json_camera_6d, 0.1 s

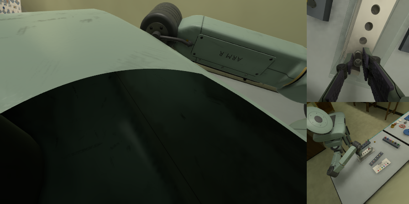R 17 20 450, 0 66 76, 16 -75 65, 20. Base. Head 60 49. Camera 477, 0 -66 -76
{"arm": {"position": [0.017, 0.020, 0.450], "rotation": [-0.987, -0.121, 0.106, 0.161, -0.745, 0.647], "gripper": 0.020}, "base": [0.000, 0.000, 0.000], "head": [1.047, 0.856]}

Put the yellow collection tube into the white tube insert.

{"arm": {"position": [0.016, 0.020, 0.450], "rotation": [-0.987, -0.121, 0.106, 0.161, -0.745, 0.647], "gripper": 0.020}, "base": [0.000, 0.000, 0.000], "head": [1.046, 0.856]}
